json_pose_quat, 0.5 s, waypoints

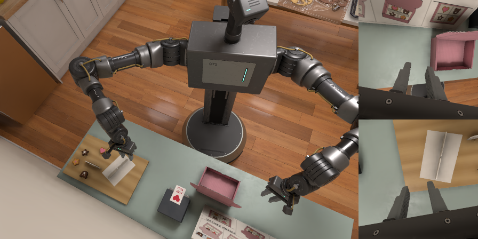R 514 -413 152, 23 1 -97, -20 -98 -5, 34. L 600 221 183, 16 -33 -93, -46 -86 22, 28. Base. Camera 768 -51 1181, -42 -13 -90, -16 98 -7
{"right": {"position": [0.514, -0.413, 0.152], "rotation": [0.016, -0.988, 0.101, -0.113], "gripper": 0.034}, "left": {"position": [0.600, 0.221, 0.183], "rotation": [0.143, 0.957, -0.224, 0.115], "gripper": 0.028}, "base": [0.000, 0.000, 0.000]}

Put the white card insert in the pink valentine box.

{"right": {"position": [0.526, -0.476, 0.081], "rotation": [-0.043, -0.945, 0.286, -0.149]}}
